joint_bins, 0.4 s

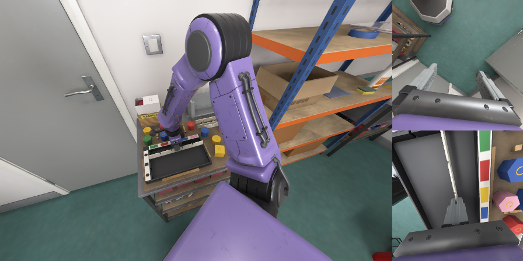R joints 150 7 -6 119 1 -36 128, 431 -305 831, -1 -2 -100, 86 -52 0, 2. L joints 165 -14 -38 98 49 -94 -12, 429 402 1100, 0 0 -100, 0 100 0, 94. Torso joints 663. Base. Head -50 47. Camera 101 -62 1380, 44 -53 -73, -77 -64 0

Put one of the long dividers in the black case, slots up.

127 129 128 129 128 131 128 1 128 128 128 128 128 128 128 255 128 128 128 128 128 128
